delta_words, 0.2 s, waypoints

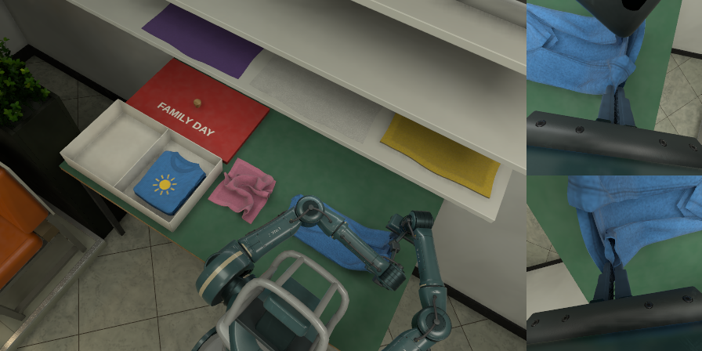R 534 1292 499, -1 99 15, -84 -9 53, 4. L 462 1294 382, 16 90 40, 84 8 -53, 4. Base. Camera 1420, 5 87 49, 100 -5 0

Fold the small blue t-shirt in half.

R left 15 up 15 away 9 tipaway 0 close 1 L left 15 up 15 away 10 tipaway 0 close 1 B500500500
